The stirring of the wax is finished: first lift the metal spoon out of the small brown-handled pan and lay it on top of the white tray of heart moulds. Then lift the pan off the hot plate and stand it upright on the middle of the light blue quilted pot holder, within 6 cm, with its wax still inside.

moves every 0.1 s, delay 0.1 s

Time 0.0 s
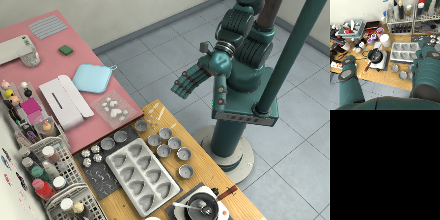C555 R527648370455551427428527563126t500424645i535574647m512574647r488574647l465574647

hold
Ri500503499l500503499
Ri500511495l500511495
Ri500517491l500517491
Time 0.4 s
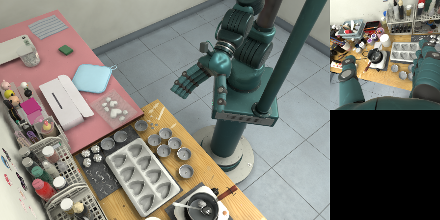C555 R527648370455551427428527563126t500424645i535577646m512574647r488574647l465577646

Ri500520489l500520489
hold
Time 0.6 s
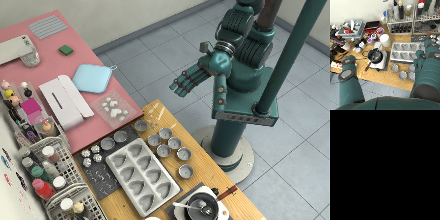C555 R527648370455551427428527563126t500424645i535589640m512574647r488574647l465589640

Ri500513490l500513490
Ri500507494l500507494
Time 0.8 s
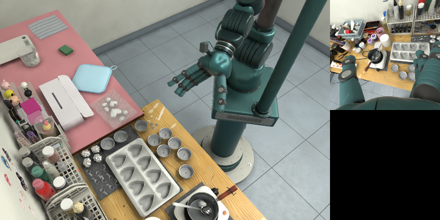C555 R527648370455551427428527563126t500424644i535598634m512574647r488574647l465598634

Ri500504497l500504497
Ri500505496l500505496
R498501499501499501500t500504500m500496500r500496500
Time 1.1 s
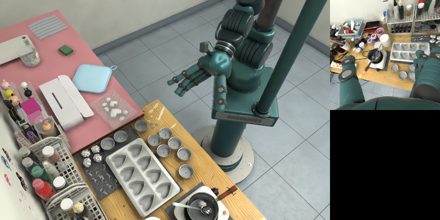C555 R527648370455551427428527563126t500424644i535599632m512574647r488574647l465599632

R495502497503497501500t500507500m500493500r500493500
R491504495506494502500t500510500m500490500r500490500
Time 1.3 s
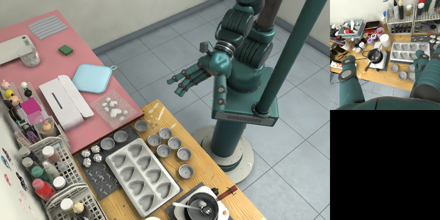C555 R527649370455552427427526563126t500426645i535601631m512571647r488571647l465601631

R488506493509491504500t500511500m500490500r500490500
R486509491511489505500t500510499m500489499r500489499
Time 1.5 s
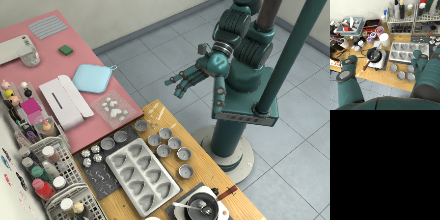C555 R525650369458555428423521560115t500431645i535601631m512565647r488565647l465601631

R485509490512488506500t500508499m500489499r500489499
R484510489512488506500t500506500m500489500r500489500
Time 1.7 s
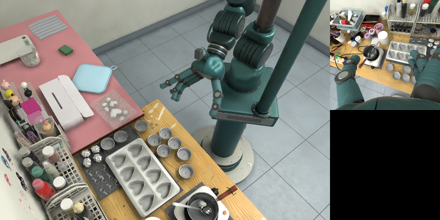C555 R522652366462559429418513555103t500437645i535601631m512558647r488558647l465601631

R485510488512487507500t500506499m500490500r500490500
R486510489512487507500t500507499m500489500r500489500
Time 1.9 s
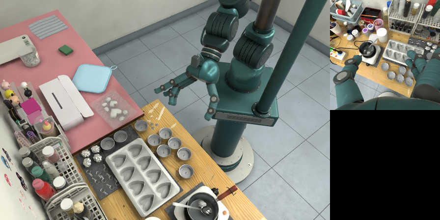C555 R518654364465564431413505548094t500440645i535601631m512552646r488552646l465601631

R487510489511488507500t500508499m500488500r500488500
R488510488511488508500t500509500m500488500r500488500
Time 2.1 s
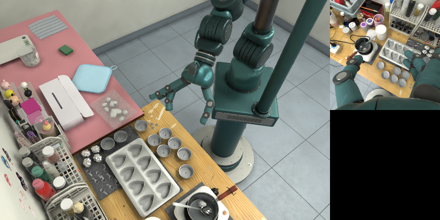C555 R515656362468568434408496539084t500443645i535601631m512546646r488546646l465601631

R489510488511487508500t500510500m500488500r500488500
R491510489510487508500t500510500m500488500r500488500
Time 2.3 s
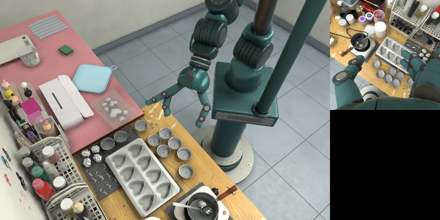C555 R513658359470571437406487530074t500447644i535601631m512539647r488539647l465601631

R491510489510487508500t500511500m500488500r500488500
R492510488510487509500t500511500m500488500r500488500
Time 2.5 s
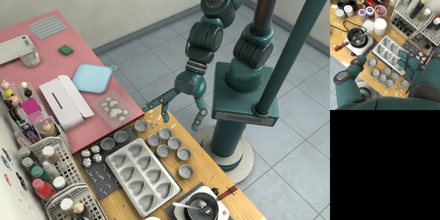C555 R511660357472574439404480520062t500452644i535601631m512532647r488532647l465601631

R492511487510487509500t500510500m500488500r500488500
R494511488509487509500t500511500m500495500r500495500
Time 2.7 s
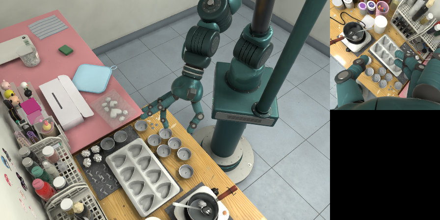C555 R510663354473577442404472508050t500457645i535601631m512525647r488525647l465601631

R494510489509488510500t500512500m500495500r500495500
R495511488509487510500t500512500m500497500r500497500
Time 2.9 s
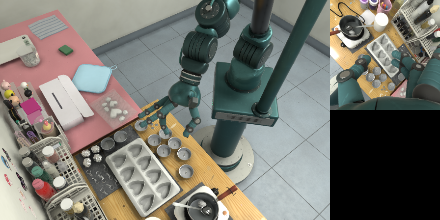C555 R508665352473579445406466497041t500462645i535601631m512521647r488521647l465601631

R496511488508487510500t500512500
R497511487508487510500t500512500
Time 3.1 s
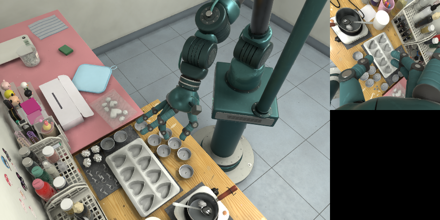C555 R507668350472580447410460486033t500468645i535601631m512519647r488519647l465601631

R498511487508486510500t500504499m500496499r500496499
R498511488507486510500t500514495i500499501m500488496r500488496l500499501
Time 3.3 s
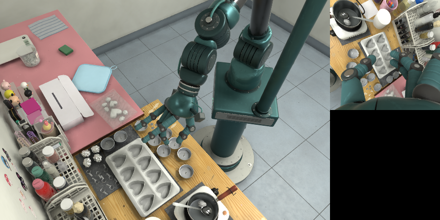C555 R506670347471581449415454475026t500474645i535601631m512518647r488518647l465601631

R499511488507486510500t500502500i500501499m500500501r500500501l500501499
R500511489507487510500t500502500m500502501r500502501
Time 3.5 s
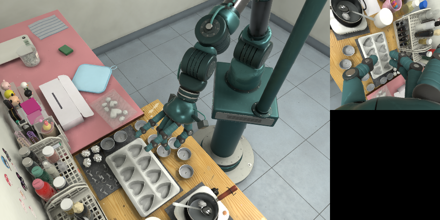C555 R506672344471582450422450464017t500478643i535601631m512513645r488513645l465601631

R501512488506486510500t500509498i500499500m500497499r500497499l500499500
R501512488506486511500t500501501i500502498m500503500r500503500l500502498
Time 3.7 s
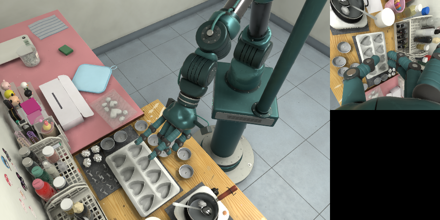C555 R506674342470582452430446453019t500478644i535601631m512516646r488516646l465601631

R502511488506486511500t500501501i500503497l500503497
R502511488506486511500i500504496l500504496
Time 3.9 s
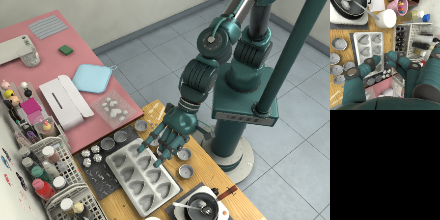C555 R506677339468582452439443444014t500481643i535599633m512514645r488514645l465599633

R502511488506486510500i500504496m500503501r500503501l500504496
R502511488506486510500
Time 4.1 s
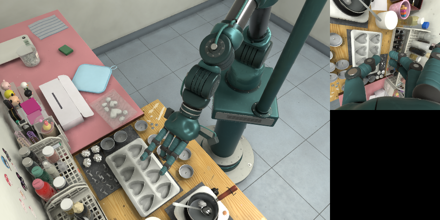C555 R507679337467581452450442436019t500480644i535599632m512517646r488517646l465599632

R503513487506486511500
R504513488505486511500
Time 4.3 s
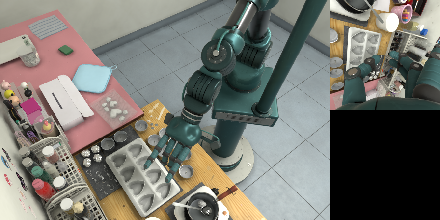C555 R507682334466581452462442428020t500480644i535599633m512518647r488518647l465599633

R504513487505486510500
R504513487506486510500
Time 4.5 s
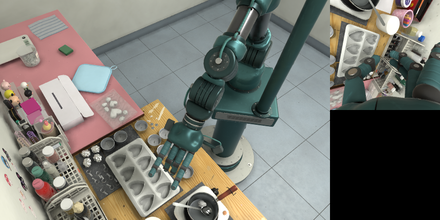C555 R508685332464580452474442423020t500480644i535599633m512518647r488518647l465599633

R505514486506486511500
R507515486506486511500
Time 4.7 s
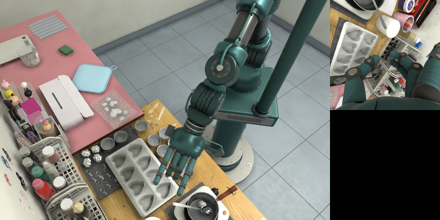C555 R509687328463579452487444418020t500480644i535599633m512518647r488518647l465599633

R508516485506486510500
R511518484505487510500
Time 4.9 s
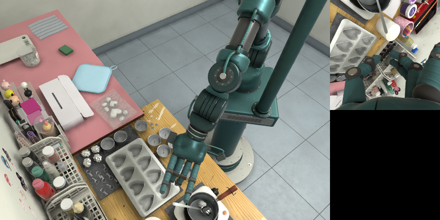C555 R511691325462579451500447415020t500480644i535599633m512518647r488518647l465599633

R514520483504488509500
R515520485504491507500
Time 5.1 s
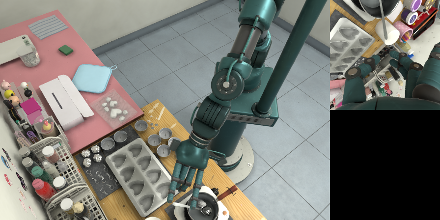C555 R513695322461578450512451414020t500480644i535599633m512518647r488518647l465599633

R514516489502495504500
R510510493
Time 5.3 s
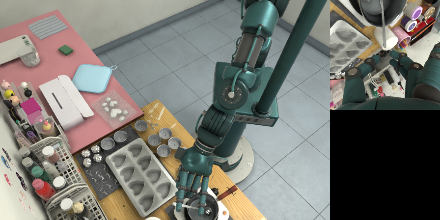C555 R516699319461577450519454413020t500480644i535599633m512518647r488518647l465599633

hold
hold
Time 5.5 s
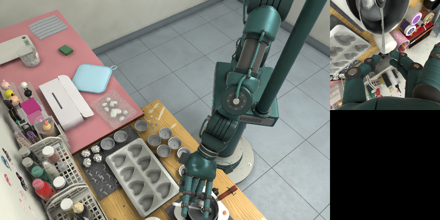C555 R518700318460577450520454414020t500480644i535599633m512518647r488518647l465599633

R499501500
R497508497
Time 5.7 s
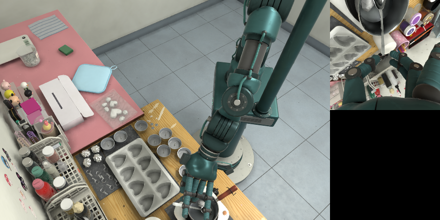C555 R518700318460577450520454414020t500480644i535599633m512518647r488518647l465599633

R494515494
R492518493
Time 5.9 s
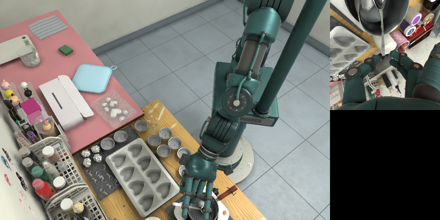C555 R517703317461577450520454414020t500480644i535599633m512518647r488518647l465599633

R492516492
R494514493
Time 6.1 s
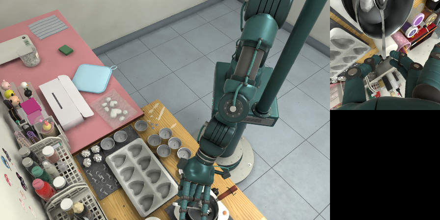C555 R515706315461577450520454414020t500480644i535599633m512518647r488518647l465599633

R495510494
hold
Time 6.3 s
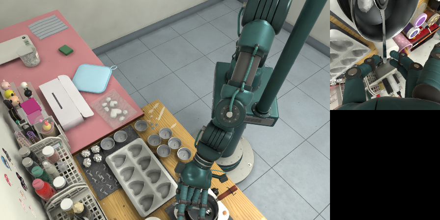C555 R514709314461577450520454414020t500480644i535599633m512518647r488518647l465599633

R499501499
hold
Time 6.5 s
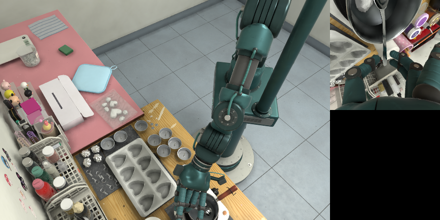C555 R514710313461577450520454414020t500480644i535599633m512518647r488518647l465599633

hold
Rt500502500i500504497m500498500r500498500
R500501499t500505500m500495500r500495500
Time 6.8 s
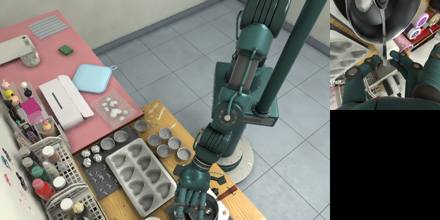C555 R514710313461577450520454414020t500480644i535599632m512518647r488518647l465599633

hold
Rt500505500m500495500r500495500
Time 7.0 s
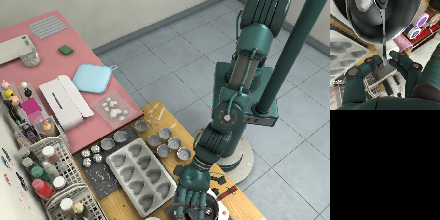C555 R513710313461577450520454414016t500481644i535601630m512515647r488515647l465599633

Rt500505500m500495500r500495500
Rt500505500m500495500r500495500
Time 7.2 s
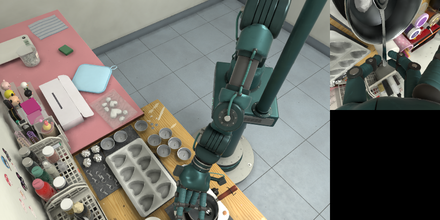C555 R513710313461577450520454414011t500484644i535602629m512513647r488513647l465599633

Rt500505500m500495500r500495500
Rt500500499m500495500r500494500
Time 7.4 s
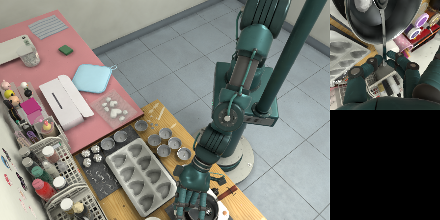C555 R513710313461577450520454414006t500486644i535602629m512510647r488510647l465599633

Rt500499500m500494500r500501500
Rt500503499i500499501m500497499r500498499l500503497
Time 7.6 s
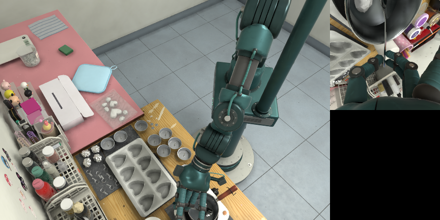C555 R514710313461577450520454414002t500487644i535602629m512508647r488507647l465599633

Rt500507498i500496503m500496498r500496498l500501499
Rt500509497i500494505m500495497r500494497l500497503
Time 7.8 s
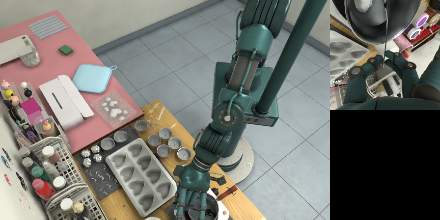C555 R514710313461577450520454414002t500487644i535602630m512506647r488508646l465598633

Ri500494505l500495504
Ri500494505r500495498l500494504
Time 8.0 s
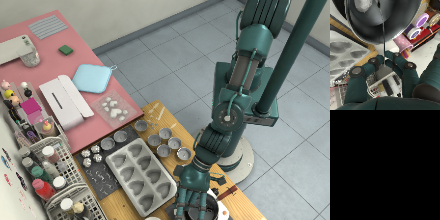C555 R513710313461577450520454414000t500489644i535598633m512506646r488506646l465596635

Ri500494505l500495504
Ri500493505l500495504
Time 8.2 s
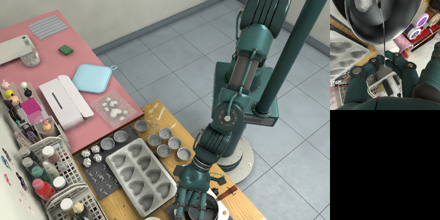C555 R513710313461577450520454414000t500489644i535595635m512506646r488506646l465592638

Ri500494504l500494504
Rl500497502
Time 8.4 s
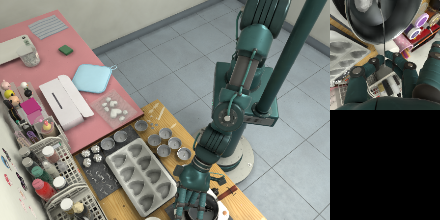C555 R513710313461577450520454414000t500489644i535591638m512506646r488506646l465591639

R500499500t500508497i500496502m500494497r500494497
R499493500500500499500t500510495i500496502m500492496r500492496l500503498
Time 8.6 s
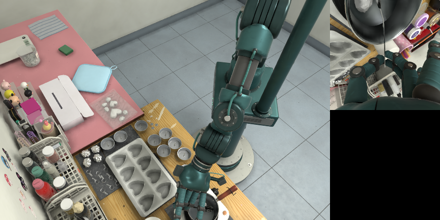C555 R513710313461577450520454414000t500489644i535589640m512506646r488506646l465585642

R498486500499500497500t500511495i500496502
R497474500499500494500i500495503
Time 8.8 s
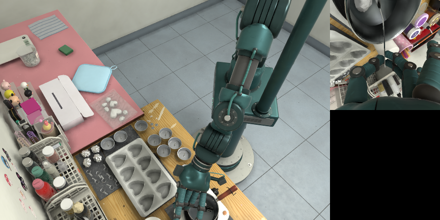C555 R513708313461577450519453414000t500490643i535586641m512505646r488506645l465586642

R495465501498500492500i500495503r500492497
R489460506497503490500
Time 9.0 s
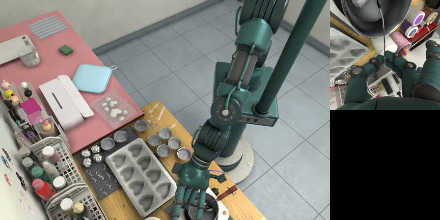C555 R513702313465579449517452414000t500490643i535584643m512505646r488506645l465586642

R484463513496506489500i500498501
R480479520495511491500
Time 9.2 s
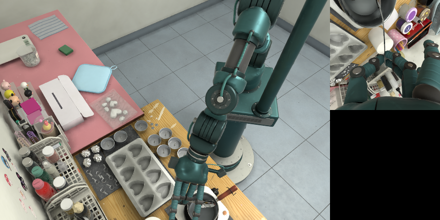C555 R510694315469580448511449415000t500490643i535581644m512505646r488506646l465586642

R477497526495515494500
R477509528496517495500
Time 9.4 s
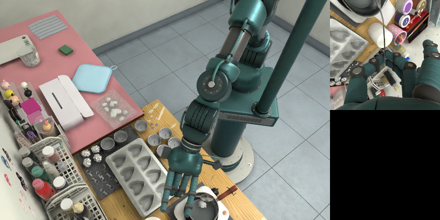C555 R506690319469580448500445416000t500490643i535581644m512505646r488506646l465586642

R476512530496518496500
R477512529496518497500
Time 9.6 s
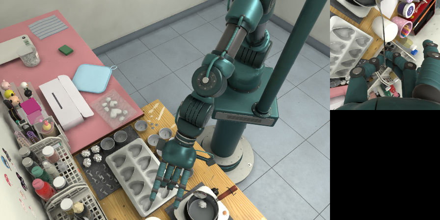C555 R501693325466579450487443419000t500490643i535581644m512505646r488506646l465586642

R476512529496519497500
R476512528497518497500
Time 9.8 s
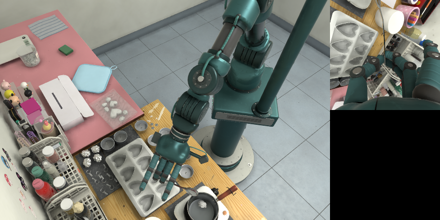C555 R495695332461578452475441423000t500490643i535581644m512505646r488506646l465586642

R476513529497518497500
R476512529496518497500
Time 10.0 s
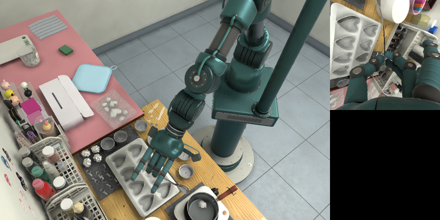C555 R490698338457578456464440429000t500490643i535581644m512505646r488506646l465586642

R476513529496518497500i500499500r500491496
R476517528496518496500
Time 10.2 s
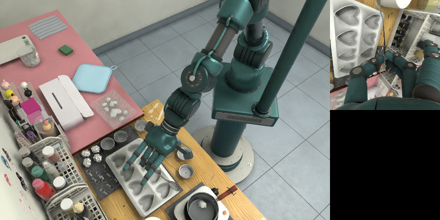C555 R485700344453578459453439436000t500490643i535581644m512505646r488506646l465586642

R477523528497518497500
R480532525497516497500i500498501m500493497
